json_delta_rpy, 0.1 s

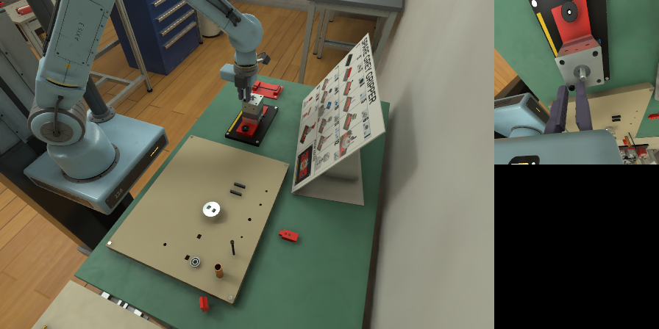R 437 331 96, 0 1 -100, 100 -6 0, 13. Base. Camera 712 -303 602, -26 58 -77, 92 38 -2

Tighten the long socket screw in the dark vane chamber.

{"arm": {"position": {"x": -0.1, "y": 1.6, "z": 0.0}, "rotation": {"roll": 0.0, "pitch": 0.0, "yaw": 11.1}}}
